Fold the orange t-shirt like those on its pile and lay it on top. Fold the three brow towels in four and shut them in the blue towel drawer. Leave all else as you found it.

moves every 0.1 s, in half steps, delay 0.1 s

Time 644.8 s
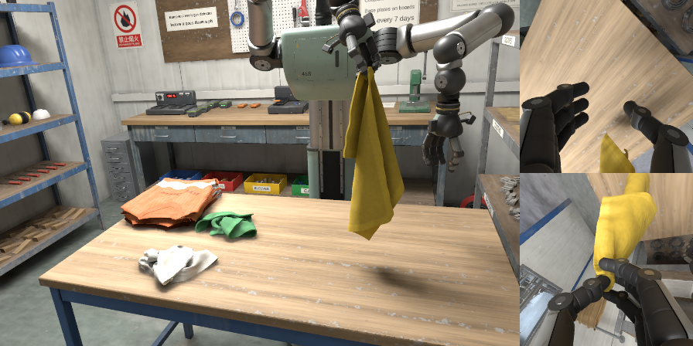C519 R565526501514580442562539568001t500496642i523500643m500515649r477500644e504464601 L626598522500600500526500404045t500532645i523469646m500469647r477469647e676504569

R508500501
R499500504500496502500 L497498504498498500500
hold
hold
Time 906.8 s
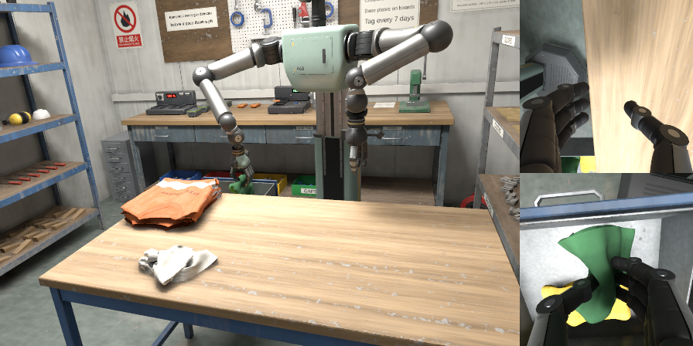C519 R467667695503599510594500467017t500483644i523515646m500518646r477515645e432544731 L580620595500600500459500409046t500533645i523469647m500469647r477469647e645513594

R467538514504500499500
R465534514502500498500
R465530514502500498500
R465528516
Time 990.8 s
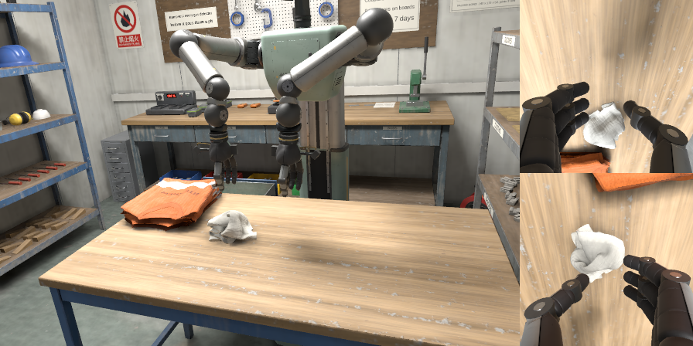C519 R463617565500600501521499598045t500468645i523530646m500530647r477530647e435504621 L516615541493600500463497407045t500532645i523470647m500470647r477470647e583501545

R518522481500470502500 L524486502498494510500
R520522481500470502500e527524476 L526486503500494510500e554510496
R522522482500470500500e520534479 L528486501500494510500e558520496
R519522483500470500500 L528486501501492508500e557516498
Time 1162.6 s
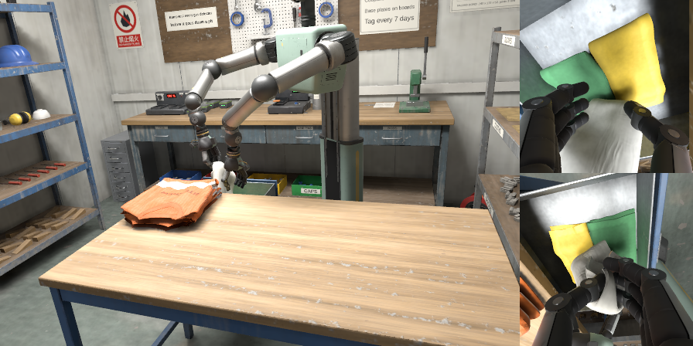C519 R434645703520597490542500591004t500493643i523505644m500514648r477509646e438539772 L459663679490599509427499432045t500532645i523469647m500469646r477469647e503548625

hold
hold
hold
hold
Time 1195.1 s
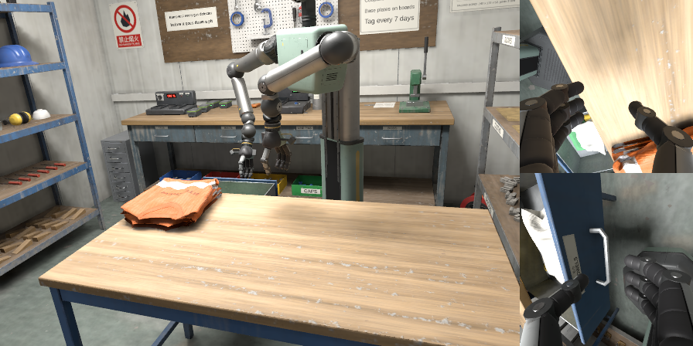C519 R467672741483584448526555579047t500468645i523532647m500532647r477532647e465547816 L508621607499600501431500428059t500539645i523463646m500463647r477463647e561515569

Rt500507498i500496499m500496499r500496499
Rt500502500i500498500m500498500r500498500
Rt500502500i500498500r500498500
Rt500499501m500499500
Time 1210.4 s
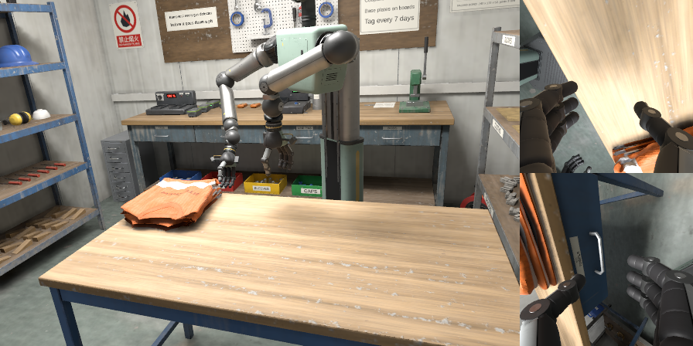C519 R446661692479576438525565572055t500463645i523536646m500535647r477535646e451555793 L509620605500600500429500429074t500547645i523455646m500455647r477455647e562515569

R496446522514506492500t500495500i500504500m500505500r500504500 Lt500505500i500495500m500495500r500495500
R496444522512506492500t500498500i500501500m500502500r500501500 Lt500501500i500499500m500498500r500499500
R494442521512506490500t500495500i500505500m500505500r500504500 Lt500504500i500496500m500496500r500496500
R494442521514506490500t500499500i500502500m500501500r500502500 Lt500501500i500499500m500499500r500499500
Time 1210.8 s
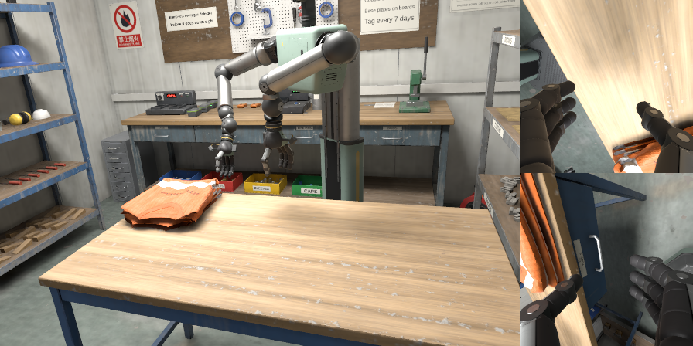C519 R445650697481583447531556576062t500459645i523539646m500539647r477539646e450546799 L508620605500600500429500429081t500550645i523452646m500451647r477452647e562515569

R492444519514506490500t500496500i500505500m500504500r500505500 Lt500505500i500496500m500496500r500496500
R493448517514506490500t500499500i500501500m500501500r500502500 Lt500501500i500499500m500499500r500499500
R494452513514506492500t500495500i500504500m500504500r500504500 Lt500504500i500496500m500496500r500496500
R494458511514506492500t500498500i500501500m500501500r500501500e483470481 Lt500501500i500499500m500499500r500499500
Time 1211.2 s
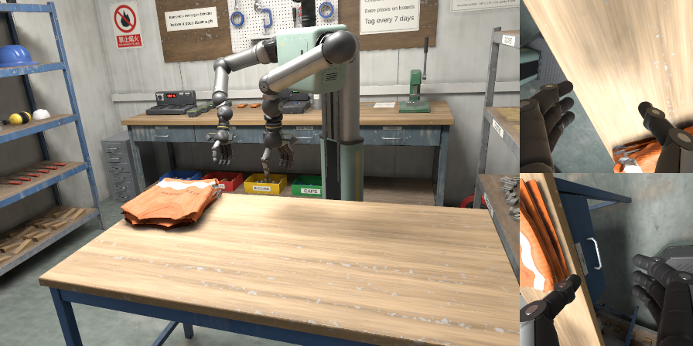C519 R443638702485589456539546580067t500457645i523542646m500542647r477542646e449538801 L508620605500600500429500429086t500553645i523449647m500449647r477449647e562515569

R496466509514506490500t500495500i500504500m500504500r500504500 Lt500504500i500496500m500496500r500496500
R497474508514506490500t500493500i500507500m500507500r500507500 Lt500506500i500494500m500494500r500494500
R499486504509504496500t500490500i500510500m500510500r500510500
Rt500488500i500511500m500512500r500511500
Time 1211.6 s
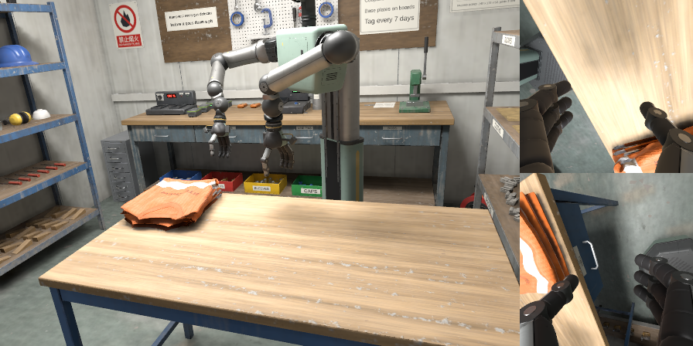C519 R442631704489593466545535582075t500453645i523546646m500546647r477546647e446532798 L508620605500600500429500429092t500555645i523446647m500445647r477445647e562515569

Rt500490500i500509500m500509500r500509500 Lm500499500
hold
hold
R502498500
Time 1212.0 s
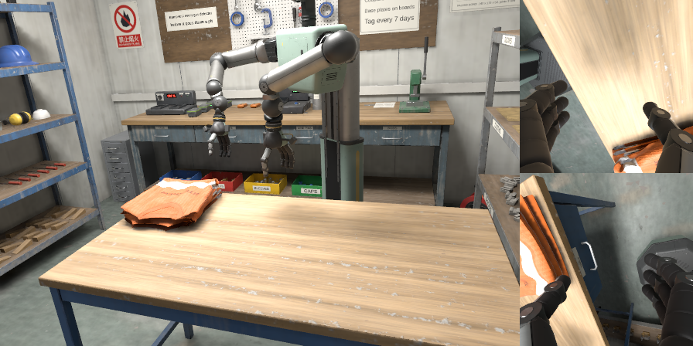C519 R442630704489594467546534582097t500442645i523557647m500557647r477557647e446532797 L509620605500600500429500429099t500559645i523442647m500442647r477442647e562515569

hold
hold
hold
hold
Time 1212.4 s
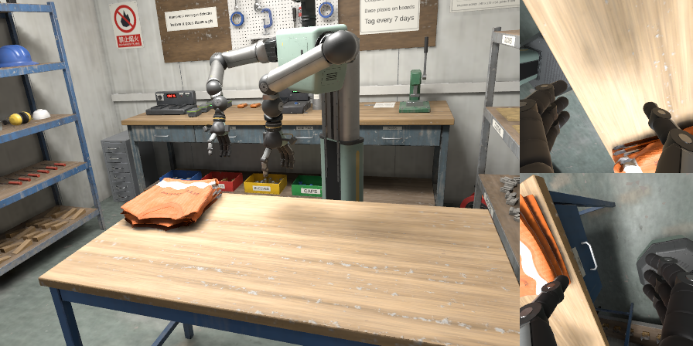C519 R442630704489594467546534582099t500441645i523558647m500557647r477558647e446532797 L508620605500600500429500429099t500559645i523442647m500442647r477442647e562515569

hold
hold
hold
hold
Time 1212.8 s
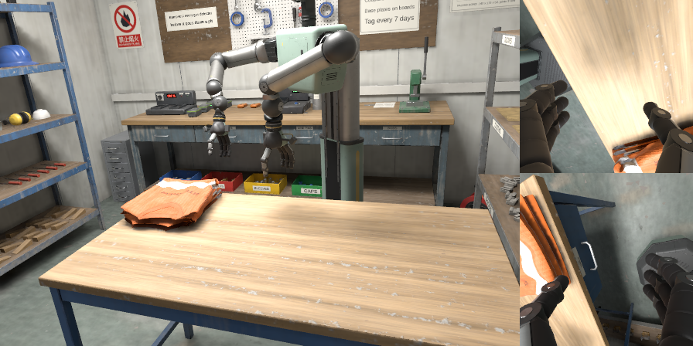C519 R442630704489594467546534582099t500440645i523558647m500557647r477558647e446532797 L508620605500600500429500429099t500559645i523442647m500442647r477442647e562515569

done
